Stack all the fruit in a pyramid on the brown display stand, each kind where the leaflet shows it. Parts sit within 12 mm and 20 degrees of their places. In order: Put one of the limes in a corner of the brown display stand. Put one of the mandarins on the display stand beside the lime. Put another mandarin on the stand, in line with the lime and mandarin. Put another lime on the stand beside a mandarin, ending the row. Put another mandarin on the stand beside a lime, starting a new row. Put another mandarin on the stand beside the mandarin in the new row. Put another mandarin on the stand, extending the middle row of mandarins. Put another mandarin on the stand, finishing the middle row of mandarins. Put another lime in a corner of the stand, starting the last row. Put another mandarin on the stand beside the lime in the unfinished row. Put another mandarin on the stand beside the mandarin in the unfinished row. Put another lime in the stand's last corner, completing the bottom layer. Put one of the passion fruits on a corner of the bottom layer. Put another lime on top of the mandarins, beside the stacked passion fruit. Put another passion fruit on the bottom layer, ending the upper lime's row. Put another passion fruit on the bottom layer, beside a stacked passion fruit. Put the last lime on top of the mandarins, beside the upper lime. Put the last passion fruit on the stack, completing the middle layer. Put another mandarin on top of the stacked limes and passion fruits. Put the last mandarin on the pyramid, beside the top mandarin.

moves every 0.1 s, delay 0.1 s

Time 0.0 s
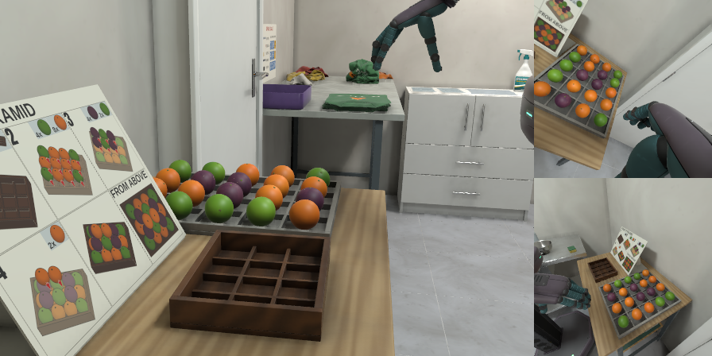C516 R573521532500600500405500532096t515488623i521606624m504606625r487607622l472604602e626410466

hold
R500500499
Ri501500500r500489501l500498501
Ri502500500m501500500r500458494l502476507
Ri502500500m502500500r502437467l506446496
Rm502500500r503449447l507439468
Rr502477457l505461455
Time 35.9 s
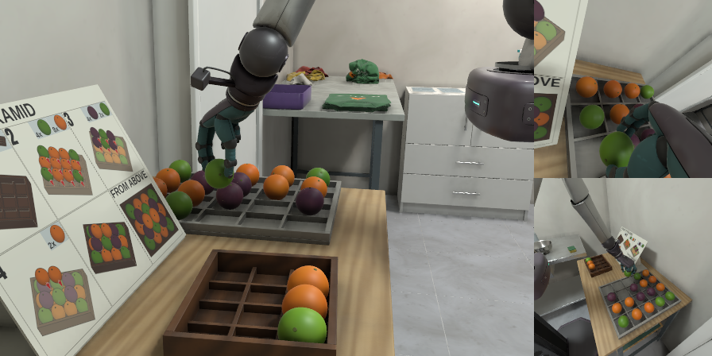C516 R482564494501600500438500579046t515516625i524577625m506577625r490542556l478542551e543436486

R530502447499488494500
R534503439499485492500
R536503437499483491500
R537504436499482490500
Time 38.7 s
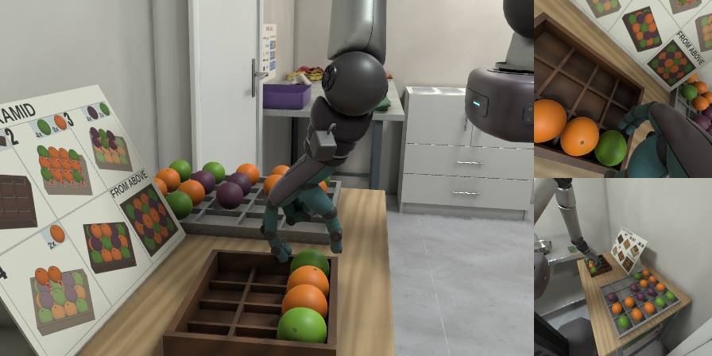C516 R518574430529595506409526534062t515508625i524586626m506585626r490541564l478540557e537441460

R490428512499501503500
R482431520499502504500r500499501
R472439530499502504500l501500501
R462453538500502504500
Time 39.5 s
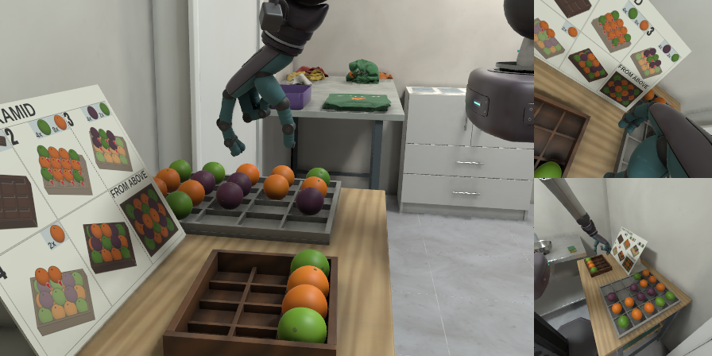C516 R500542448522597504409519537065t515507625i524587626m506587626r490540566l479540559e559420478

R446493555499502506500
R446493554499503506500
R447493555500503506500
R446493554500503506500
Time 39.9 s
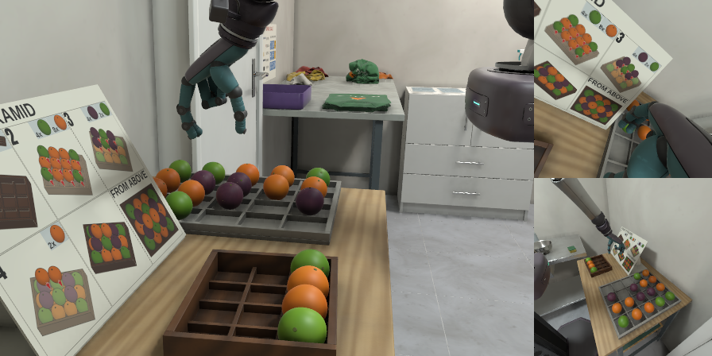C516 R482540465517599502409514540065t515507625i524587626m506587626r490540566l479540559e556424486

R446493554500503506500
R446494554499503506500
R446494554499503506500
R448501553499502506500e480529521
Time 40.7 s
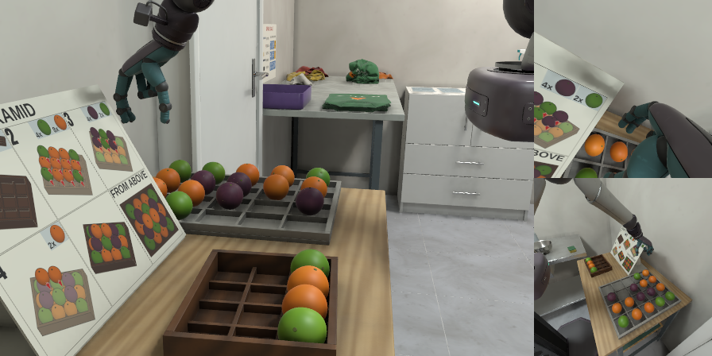C516 R448543497506600500411505545065t515507625i524587626m506587626r490540566l479540559e546440501

R485568516500502505500
R492564508500502504500
R497554503
R500538500500501502500
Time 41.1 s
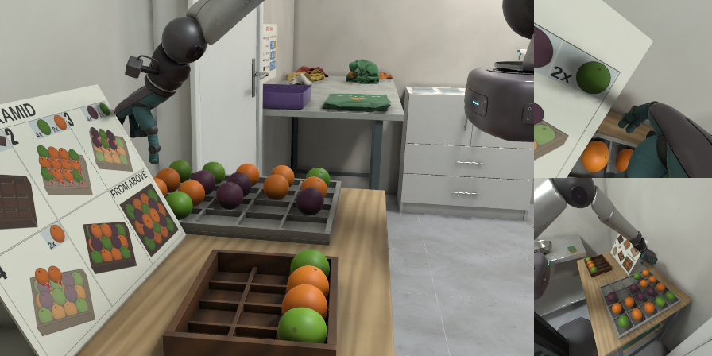C516 R442563503502600500412501547065t515507625i524587626m506587626r490540566l479540559e537454502

hold
hold
hold
hold
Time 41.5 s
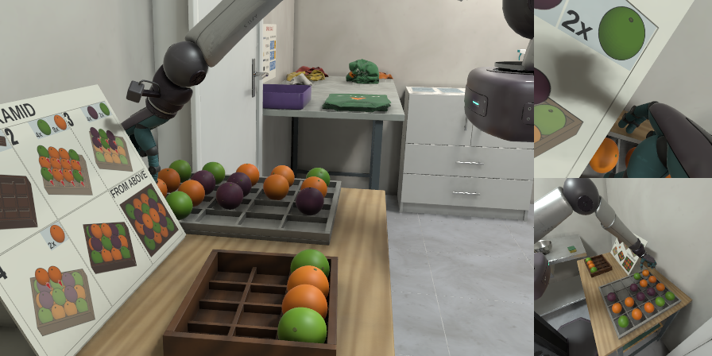C516 R442571503500600500412500547065t515507625i524587626m506587626r490540566l479540559e533459500

R501500500
R501502500
R501510500
R502519499
R502526499e490517492
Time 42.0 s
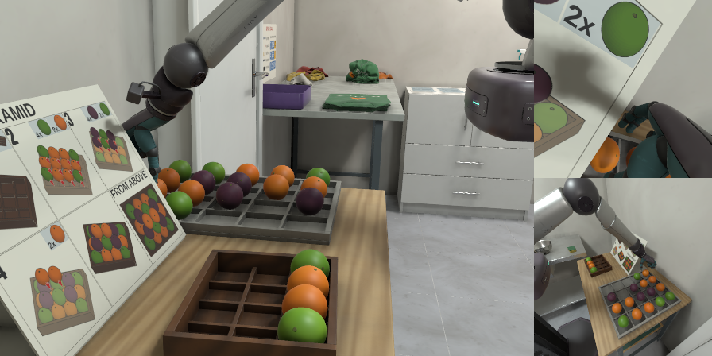C516 R442571503500600500412500547065t515507625i524587626m506587626r490540566l479540559e533460500

R502526499t500504500i500496500m500495500
R501522500
R501515500t500504500i500496500
R501509501i500499500
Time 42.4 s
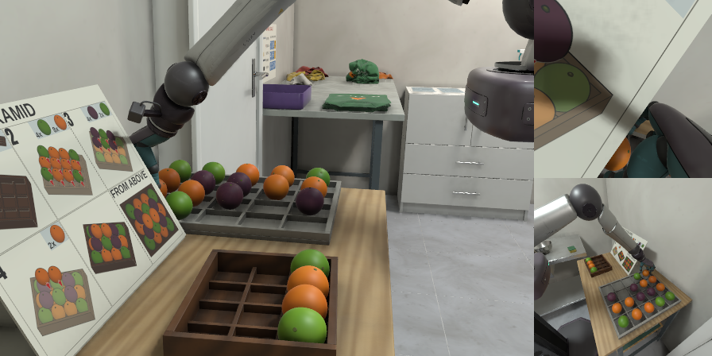C516 R442580502500600500412500547059t515509625i524584626m506583626r490540566l479540559e530464497

R501504500t500507499i499497499m500496499r500501498l500500498
Rt500501500i500499500m500499500r500501500l500499500
Rt500505500i500496500m500496500r500500499l500500499
Rt501509499i500495500m500494499r500500497l500500497
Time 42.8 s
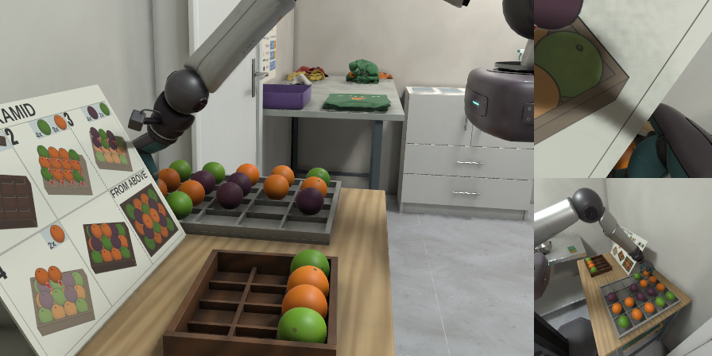C516 R442582503500600500412500548052t515514624i523581625m506580625r490541565l479539558e529466497

R501498500t501511499i499494500m500493499l501500497
R501492500t501511498i499494499m500492498r500500497l501501497
R501483500t500511499i500493500r500500497l501501498
R501470500i500494499m500492499l500500498
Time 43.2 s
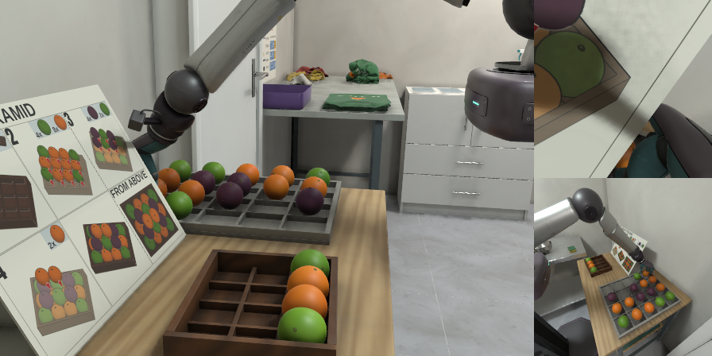C516 R442582502500600500412500547048t515515624i523579626m506579625r490540562l479540556e529466497

R502461500m500493499r500500497l500500498
R502458501l500500498
R502461501t500512499r500501497l500501498
R501472500
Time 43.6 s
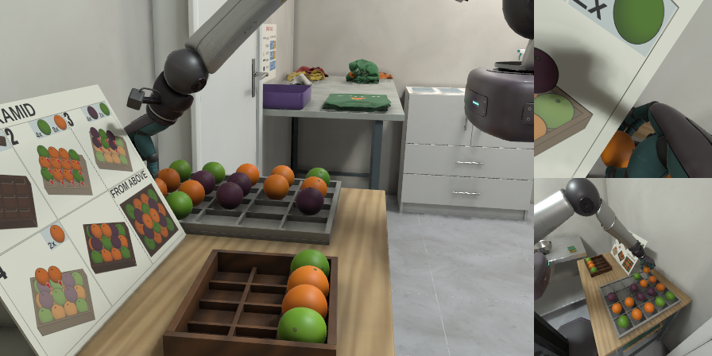C516 R442572503500600500412500548047t515515624i524577625m506577625r490540559l479540553e533459499

hold
Rr499501499l500501499
hold
hold
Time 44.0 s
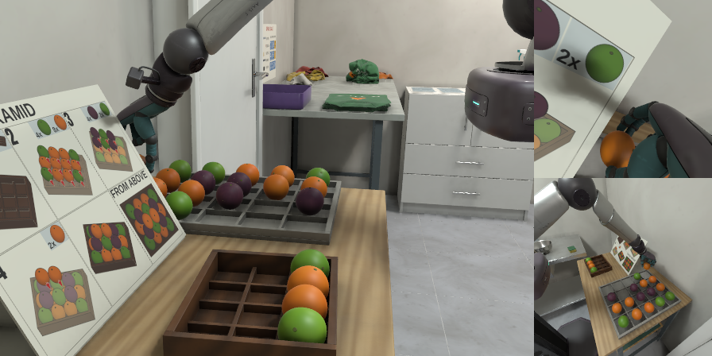C516 R442565503500600500412500547047t515515625i524577625m506577625r490541557l479541552e535455500

Rr500501499
R504499500
R514499497
R528500493499501500500
R545500487499502499500
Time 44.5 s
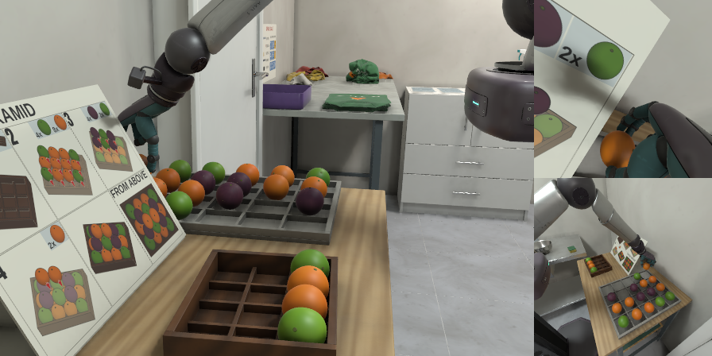C516 R444565502500600500412500548047t515515625i524577625m506577625r490543556l478542551e535455500

R559501483499503498500
R568501481499503498500
R571501480498504498500
R571501477498504497500
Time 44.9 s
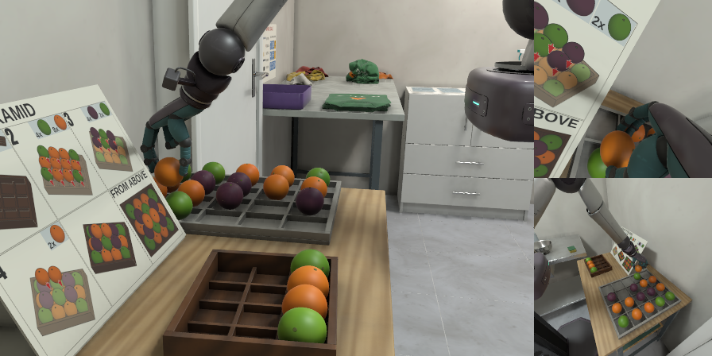C516 R462565497502600499413502550047t515515625i524577625m506577625r490543556l478542551e539444495

R569501473497505497500
R564502464498505497500
R558502456498505497500
R548502447498504497500
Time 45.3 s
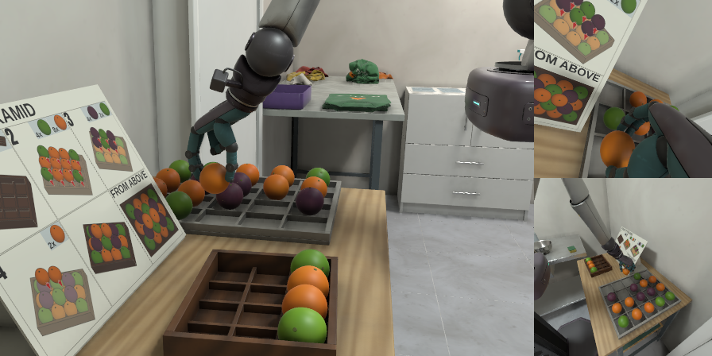C516 R483566487504600497416505554047t515515625i524577625m506577625r490543556l478542551e545436491

R539502440498504497500
R529502435498504496500
R520502431498505496500
R513502429497505496500
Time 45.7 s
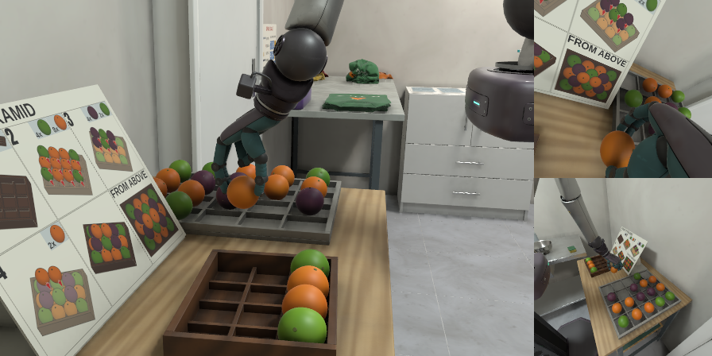C516 R494567468507600494419509558047t515515625i524577625m506577625r490543556l478542551e545433484

R508502427497505497500e485512469
R506502427497505497500
R505501427498504497500
R505502427498504497500
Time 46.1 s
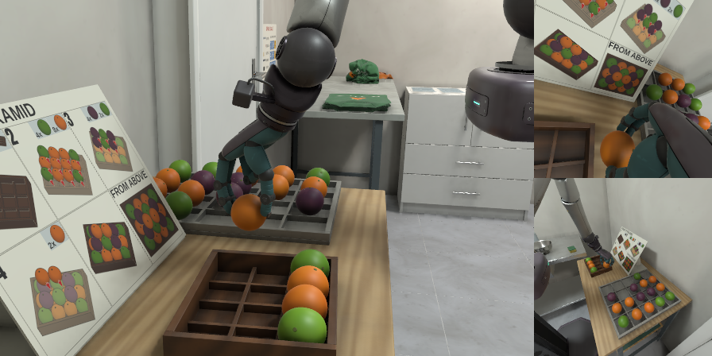C516 R497568445510599491423513562047t515515625i524577625m506577625r490543556l478542551e541436473

R505501427498504497500
R505502427498504497500
R505502427498504497500
R505503428498504498500
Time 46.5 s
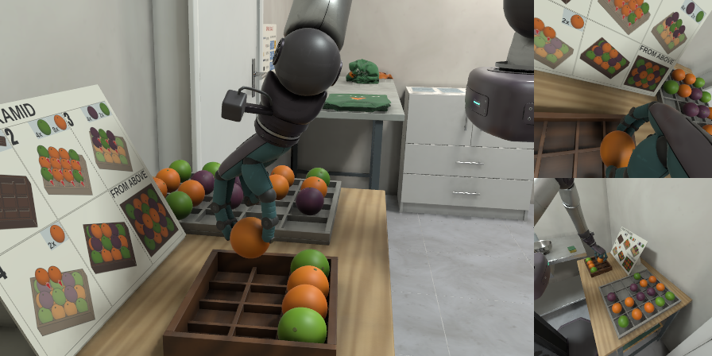C516 R498568422513599489426517565047t515515625i524577625m506577625r490543556l478542551e536442462

R505505429498504498500
R505511435
R505517444498502499500
R504525461
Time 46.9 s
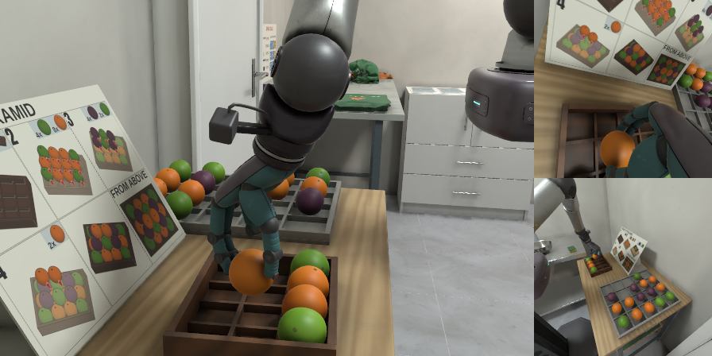C516 R499571399515598487429520568047t515515625i524577625m506577625r490543556l478542551e533450450

R503528477
R502526491
R501521497500501500500t500509499i500497500m500495499
R501513500t500503500i500499500m500498500
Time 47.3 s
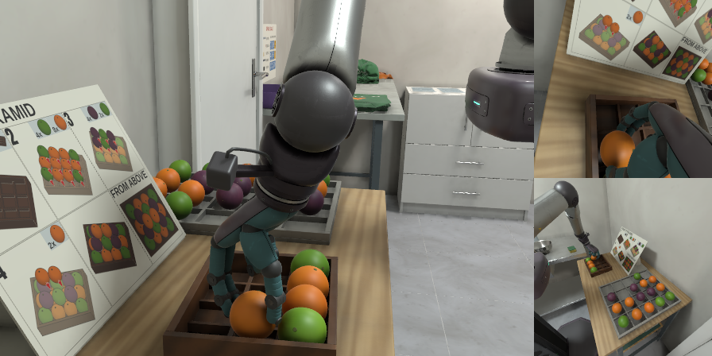C516 R500579391515598485430521568047t515515625i524577625m506577625r490543556l478542551e531459442

R501507501t500499500i500501500m500501500
Rt500497500i500503500m500503500
R501500501t500495500i500505500m500505500
Rt500495500i500505500m500506500r500500503l501498502
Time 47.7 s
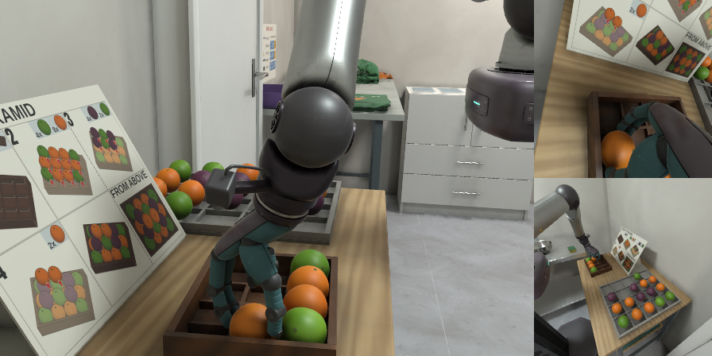C516 R500582391515598486430521569052t515512625i524580625m506580626r490543556l478542551e530462440

Rt500497500m500503500r500499504l500498505
Rt500500499r500498507l500499504
Rt500501500r500499504l500499503
R501492501r500501503l500500502
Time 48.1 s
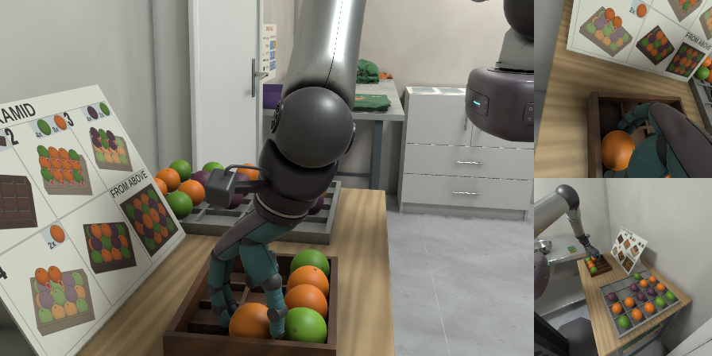C516 R500582391515598486430521569059t515509624i524584625m507584626r490541562l478540555e530462440

R501479501r500500502
R498468512t500497500i500503500m500503500r500500502l501500502
R493464530500501501500l501500502
R488469549501502501500r500500502
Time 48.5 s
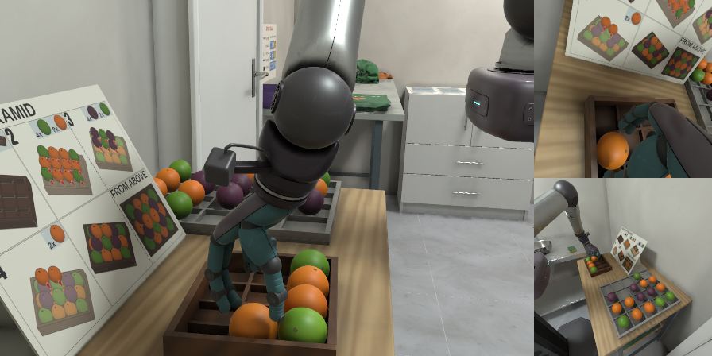C516 R499576392515598486430521569061t515508625i524585625m507585626r490541564l478539558e531459442

R485479562502503501500r500499501l500500502
R483488569502504501500r500499501
R483494572503504502500
R482496573503504502500
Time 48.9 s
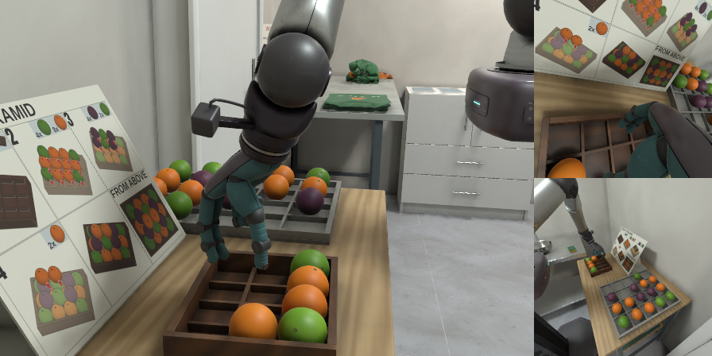C516 R494570411513598487432519571064t515507625i524587625m507587626r490540566l479539560e532450454

R483497573503504502500
R482497572503505502500e506488531
R482498573503505503500
R482498572503505503500
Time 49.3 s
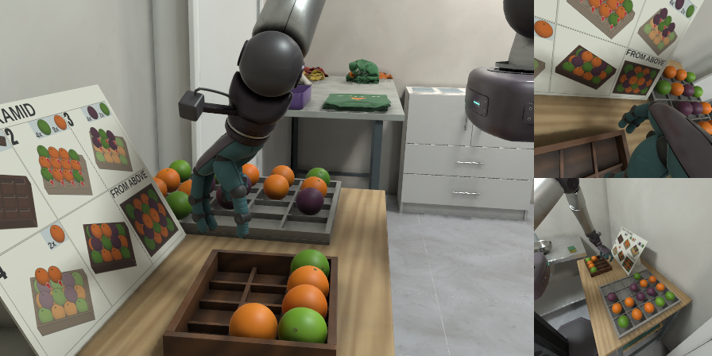C516 R488569434510599489435515575065t515507625i524587625m507587626r490540566l478539560e534445466

R483498572503505503500
R483498573503506502500
R483498573504506502500
R482498573503506503500
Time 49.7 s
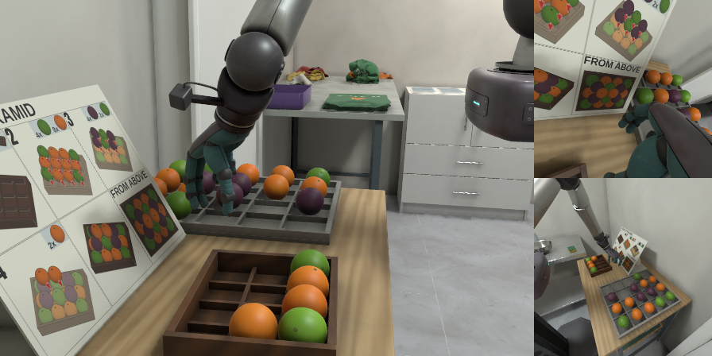C516 R482568457507599492439511579065t515507625i524587625m507587626r490540566l478539560e536443475

R482498573504505503500
R482498572503505503500
R482498573503505503500
R482498572503505502500
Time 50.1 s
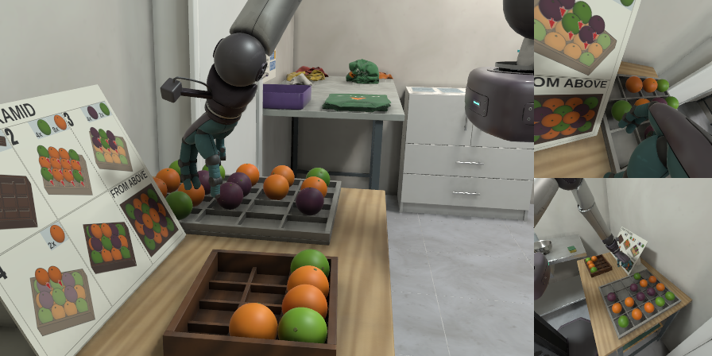C516 R476568480504600495444506583065t515507625i524587625m507587626r490540566l478539560e537443484

R482498573503504502500
R482499571503504502500
R483501570503504502500
R485504561502503502500
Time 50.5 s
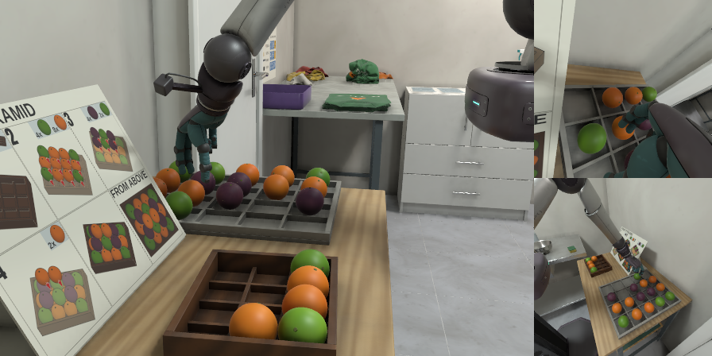C516 R471568500502600498447503585065t515507625i524587625m507587626r490540566l478539560e538445493

R489508548502503502500
R494509532
R497506516
R499503507
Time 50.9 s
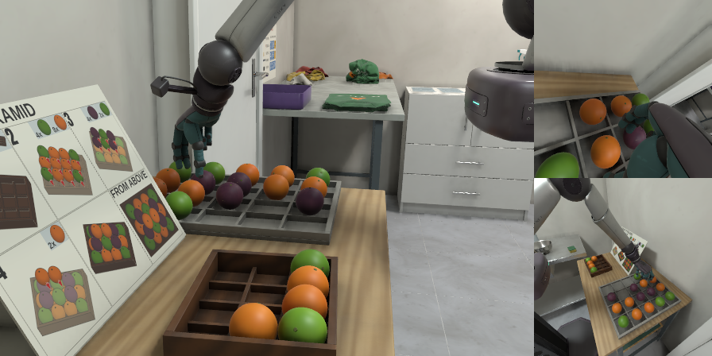C516 R466570518501600500450500587065t515507625i524587625m507587626r490540566l478539560e538449499

hold
hold
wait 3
R501509500
R501519500
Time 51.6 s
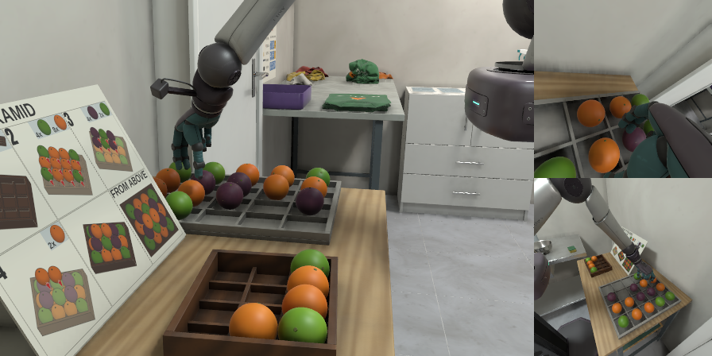C516 R466571519500600500451500587065t515507625i524587625m507587626r490540566l478539560e538450500

R501527500
R501527499t500504500i500496500m500495500
R501522499
R502516499t500504500
